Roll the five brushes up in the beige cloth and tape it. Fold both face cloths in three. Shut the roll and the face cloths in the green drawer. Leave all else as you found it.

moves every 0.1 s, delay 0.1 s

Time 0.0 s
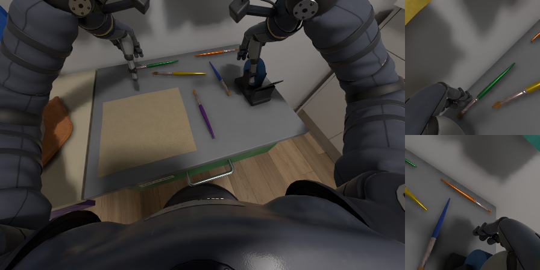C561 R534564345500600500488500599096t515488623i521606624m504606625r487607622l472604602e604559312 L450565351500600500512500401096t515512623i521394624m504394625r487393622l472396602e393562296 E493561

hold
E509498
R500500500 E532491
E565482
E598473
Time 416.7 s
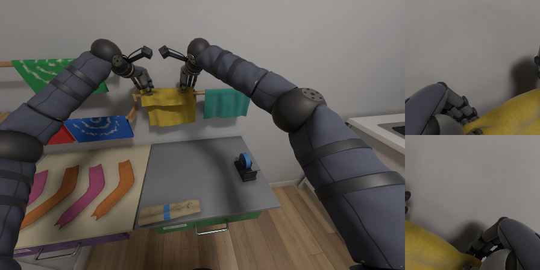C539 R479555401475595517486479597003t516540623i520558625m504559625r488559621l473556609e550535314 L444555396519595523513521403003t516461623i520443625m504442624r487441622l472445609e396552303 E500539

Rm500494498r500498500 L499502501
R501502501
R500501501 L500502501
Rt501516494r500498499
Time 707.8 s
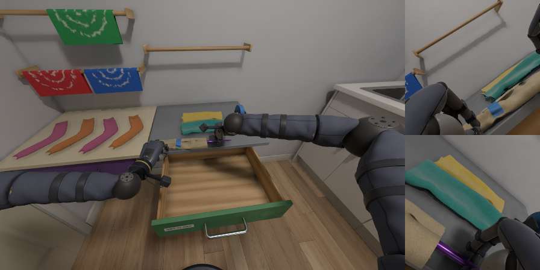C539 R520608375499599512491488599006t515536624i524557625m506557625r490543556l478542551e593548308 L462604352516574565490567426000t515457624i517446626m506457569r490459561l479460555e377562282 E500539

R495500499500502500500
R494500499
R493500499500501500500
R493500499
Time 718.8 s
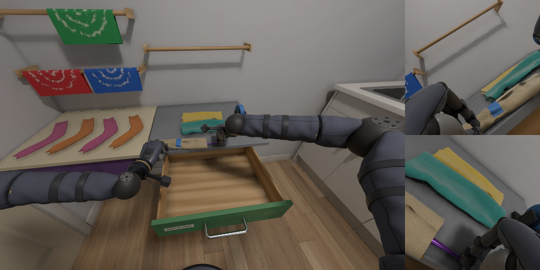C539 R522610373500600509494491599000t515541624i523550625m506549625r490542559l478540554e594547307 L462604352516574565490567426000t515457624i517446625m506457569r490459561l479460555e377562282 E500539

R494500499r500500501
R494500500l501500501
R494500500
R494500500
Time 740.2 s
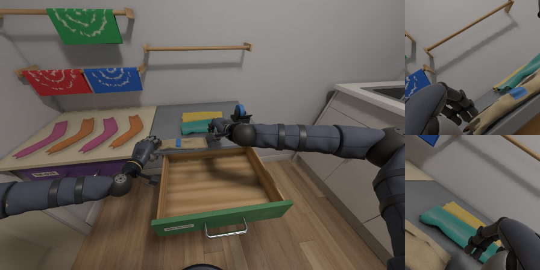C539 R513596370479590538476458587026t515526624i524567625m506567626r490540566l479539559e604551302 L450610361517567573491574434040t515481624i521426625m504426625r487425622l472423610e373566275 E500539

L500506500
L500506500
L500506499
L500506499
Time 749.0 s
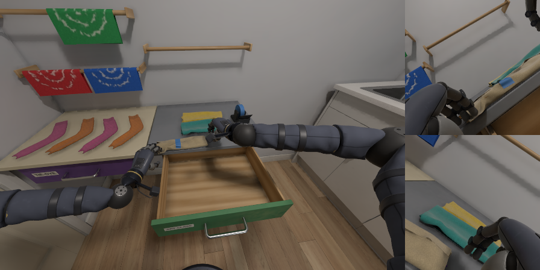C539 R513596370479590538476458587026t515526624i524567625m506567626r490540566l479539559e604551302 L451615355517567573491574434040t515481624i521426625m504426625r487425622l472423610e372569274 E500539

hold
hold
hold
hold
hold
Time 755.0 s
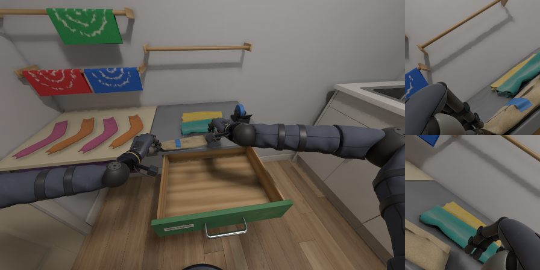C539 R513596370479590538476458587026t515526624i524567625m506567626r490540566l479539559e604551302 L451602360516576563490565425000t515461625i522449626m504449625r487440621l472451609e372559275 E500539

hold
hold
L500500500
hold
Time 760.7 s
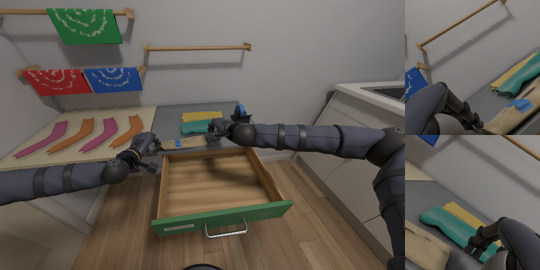C539 R513596370479590538476458587026t515526624i524567625m506567626r490540566l479539559e604551302 L451601360515577562490563423000t515461625i522449626m504449625r487440621l472451609e372558275 E500539

L500492505495500500500e501488504
L500491504494500500500
L499492504494500501500
L499493505495500501500
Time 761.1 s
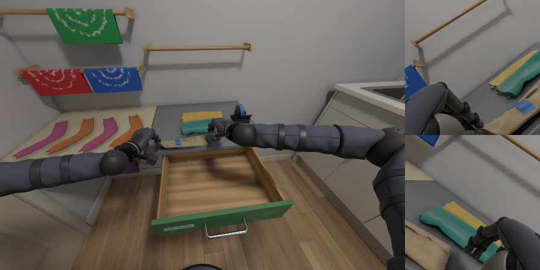C539 R513596370479590538476458587026t515526624i524567625m506567626r490540566l479539559e604551302 L451598362515582555489557419000t515461625i522449626m504449625r487440621l472451609e372553276 E500539

L499494506494500501500
L500496507493500501500
L500498508493500501500
L499499509493500501500
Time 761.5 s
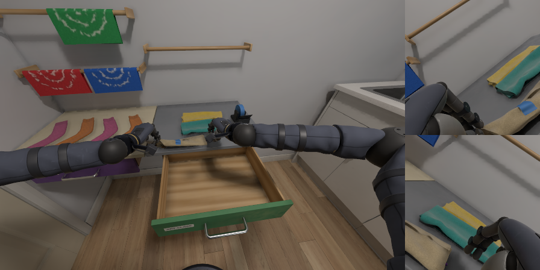C539 R513596370479590538476458587026t515526624i524567625m506567626r490540566l479539559e604551302 L451596364513587547488549414000t515461625i522449626m504449625r487440621l472451609e374549279 E500539

L498499509493500501500
L499499509493500501500
L500500509493500501500
L499500508494500501500
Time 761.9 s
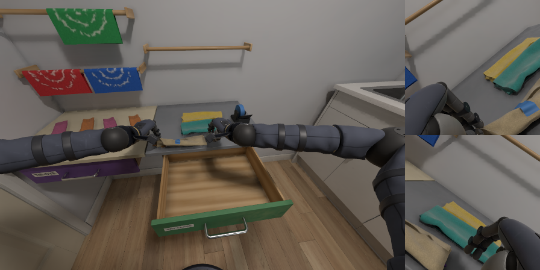C539 R513596370479590538476458587026t515526624i524567625m506567626r490540566l479539559e604551302 L450596368512592538488539409000t515461625i522449626m504449625r487440621l472451609e377545282 E500539

L499499506496500501500
hold
hold
L500500500
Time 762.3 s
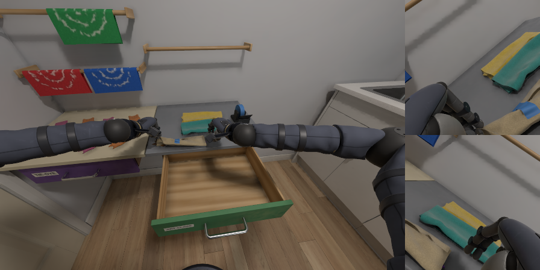C539 R513596370479590538476458587026t515526624i524567625m506567626r490540566l479539559e604551302 L450596370511594533487535407000t515461625i522449626m504449625r487440621l472451609e378544283 E500539

hold
hold
L500501502498500500500
L500502504497500500500
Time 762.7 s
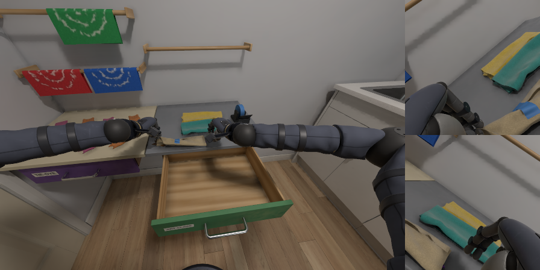C539 R513596370479590538476458587026t515526624i524567625m506567626r490540566l479539559e604551302 L450596370511594533487534407000t515461625i522449626m504449625r487440621l472451609e378544283 E500539

L500503506497500500500e505493505
L500503507496500501500
L499503507496500501500
L500503507496500501500
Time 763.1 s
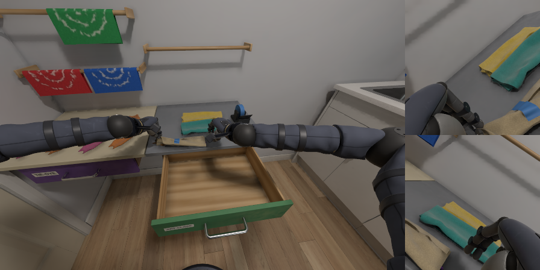C539 R513596370479590538476458587026t515526624i524567625m506567626r490540566l479539559e604551302 L450598373511596527487528405000t515461625i522449626m504449625r487440621l472451609e380541286 E500539

L499503508496500500500
L500503508496500500500
L500504507496500501500
L500504507496500501500
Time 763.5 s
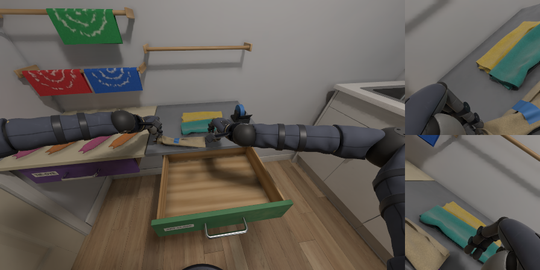C539 R513596370479590538476458587026t515526624i524567625m506567626r490540566l479539559e604551302 L450599376510597521487522403000t515461625i522449626m504449625r487440621l472451609e383540289 E500539

L500504506496500500500
L499505506496500500500
L500506505497500501500
L500506505497500501500
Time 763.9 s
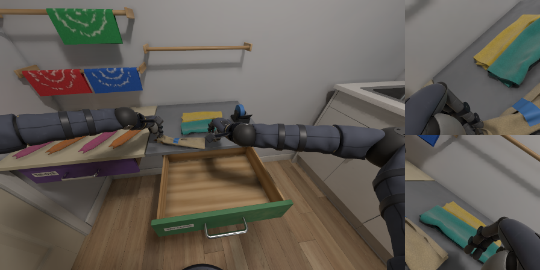C539 R513596370479590538476458587026t515526624i524567625m506567626r490540566l479539559e604551302 L450602379509598515486516402000t515461625i522449626m504449625r487440621l472451609e386539292 E500539

L500506506496500501500
L500506506496500500500
L500506506496500500500
L499505505497500501500
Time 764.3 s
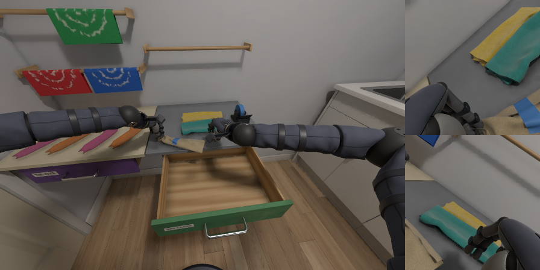C539 R513596370479590538476458587026t515526624i524567625m506567626r490540566l479539559e604551302 L450604381509599509486510401000t515461625i522449626m504449625r487440621l472451609e389539294 E500539

L500505504497500501500
L500504503
L500502502499500500500
hold
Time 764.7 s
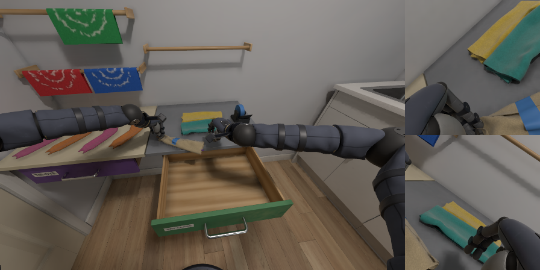C539 R513596370479590538476458587026t515526624i524567625m506567626r490540566l479539559e604551302 L449606382508599506486507401000t515461625i522449626m504449625r487440621l472451609e390540296 E500539

hold
hold
hold
hold
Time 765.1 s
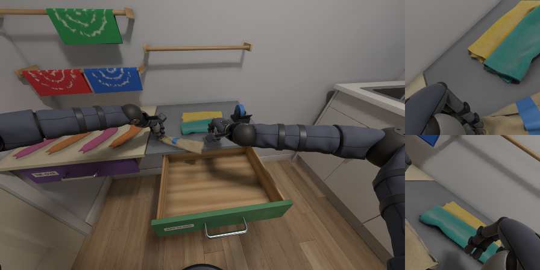C539 R513596370479590538476458587026t515526624i524567625m506567626r490540566l479539559e604551302 L449606382508599506486507401000t515461625i522449626m504449625r487440621l472451609e391540296 E500539

hold
hold
hold
hold
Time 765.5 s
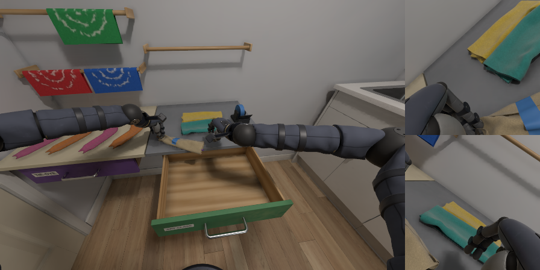C539 R513596370479590538476458587026t515526624i524567625m506567626r490540566l479539559e604551302 L449606382508599506486507401000t515461625i522449626m504449625r487440621l472451609e391540296 E500539

hold
hold
hold
hold
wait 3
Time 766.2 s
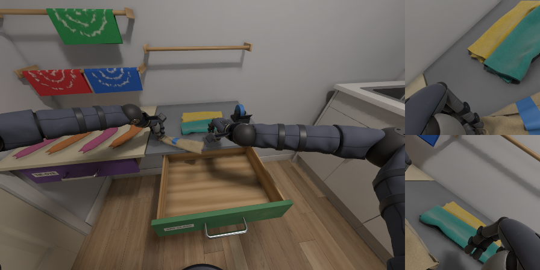C539 R513596370479590538476458587026t515526624i524567625m506567626r490540566l479539559e604551302 L449606382508599506486507401000t515461625i522449626m504449625r487440621l472451609e391540296 E500539

hold
hold
hold
hold
hold
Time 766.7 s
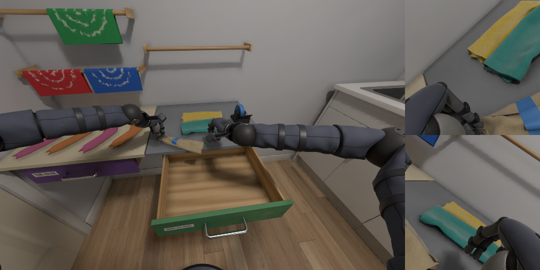C539 R513596370479590538476458587026t515526624i524567625m506567626r490540566l479539559e604551302 L449606382508599506486507401000t515461625i522449626m504449625r487440621l472451609e391540296 E500539

hold
hold
hold
hold
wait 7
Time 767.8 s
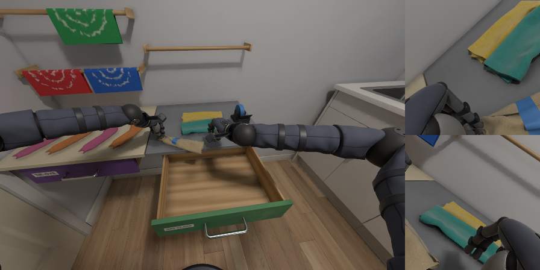C539 R513596370479590538476458587026t515526624i524567625m506567626r490540566l479539559e604551302 L449606382508599506486507401000t515461625i522449626m504449625r487440621l472451609e391540296 E500539

hold
hold
hold
hold
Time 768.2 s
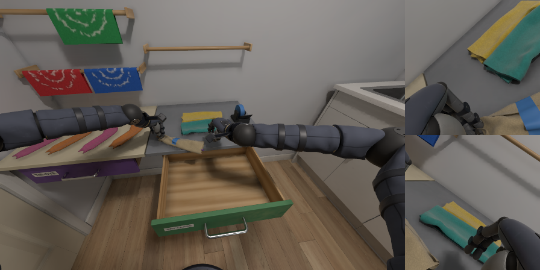C539 R513596370479590538476458587026t515526624i524567625m506567626r490540566l479539559e604551302 L449606382508599506486507401000t515461625i522449626m504449625r487440621l472451609e391540296 E500539

hold
hold
hold
hold
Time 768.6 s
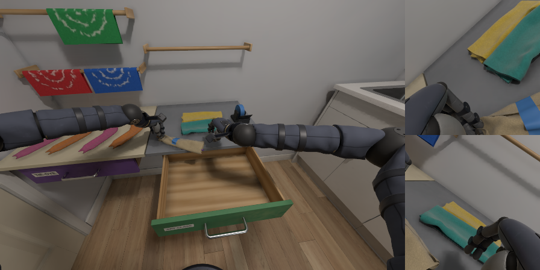C539 R513596370479590538476458587026t515526624i524567625m506567626r490540566l479539559e604551302 L449606382508599506486507401000t515461625i522449626m504449625r487440621l472451609e391540296 E500539

hold
hold
hold
hold
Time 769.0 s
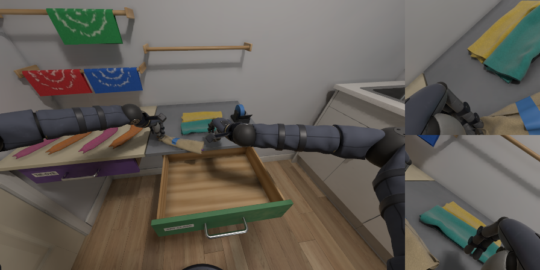C539 R513596370479590538476458587026t515526624i524567625m506567626r490540566l479539559e604551302 L449606382508599506486507401000t515461625i522449626m504449625r487440621l472451609e391540296 E500539

hold
hold
hold
hold
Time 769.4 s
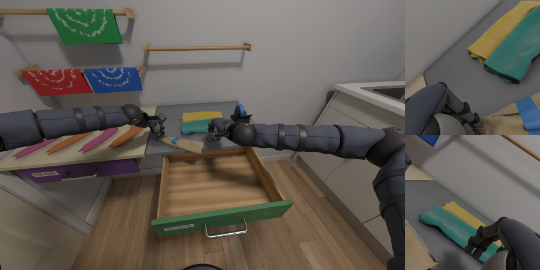C539 R513596370479590538476458587026t515526624i524567625m506567626r490540566l479539559e604551302 L449606382508599506486507401000t515461625i522449626m504449625r487440621l472451609e391540296 E500539

hold
hold
hold
hold
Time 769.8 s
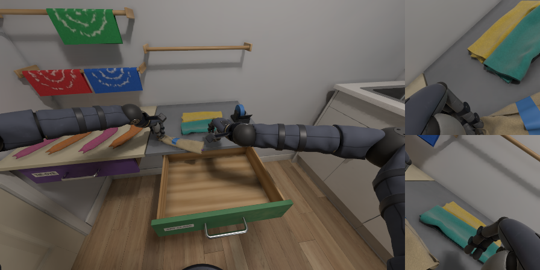C539 R513596370479590538476458587026t515526624i524567625m506567626r490540566l479539559e604551302 L449606382508599506486507401000t515461625i522449626m504449625r487440621l472451609e391540296 E500539

hold
hold
hold
hold
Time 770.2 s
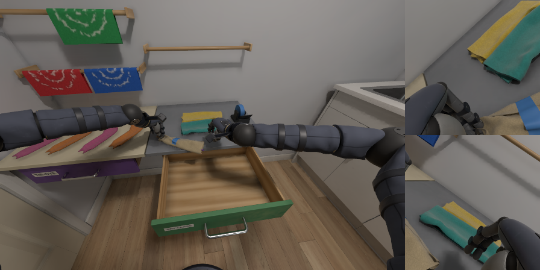C539 R513596370479590538476458587026t515526624i524567625m506567626r490540566l479539559e604551302 L449606382508599506486507401000t515461625i522449626m504449625r487440621l472451609e391540296 E500539

hold
hold
hold
hold
